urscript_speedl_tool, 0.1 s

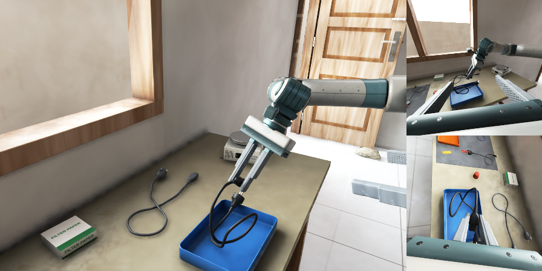R 103 393 662, -47 86 -18, -68 -23 70, 27. L 320 244 463, -59 24 77, 77 -12 63, 128. Camera 563, 1 37 93, 100 -3 0

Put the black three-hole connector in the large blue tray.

speedl(in_tool([-0.083, -0.044, 0.168, 0.00, 0.00, 0.00]), a=5) # right
rq_move(254) # right
speedl(in_tool([0.000, 0.000, 0.000, 0.00, 0.00, 0.00]), a=5) # left
rq_move(0) # left
